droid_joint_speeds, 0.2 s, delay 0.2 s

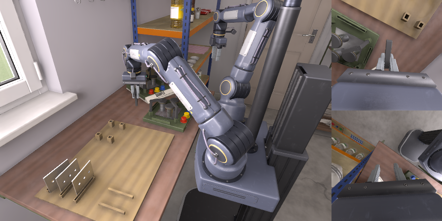R joints 46 -17 -5 101 -14 80 -86, 191 -484 1113, 0 0 -100, -58 82 0, 40. L joints -31 58 8 58 -23 77 -28, 529 -89 996, 1 -1 -100, 95 32 1, 11. Torso joints 514. Base. Camera 112 713 1482, 26 -80 -54, -95 -31 2

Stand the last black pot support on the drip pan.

[0.00, 0.00, 0.00, 0.00, 0.00, 0.00, 0.00, 0.64, -0.46, 0.19, -0.07, -0.21, 0.12, 0.10, 0.83, 1.00, 0.000, 0.000, 0.000, 0.00]
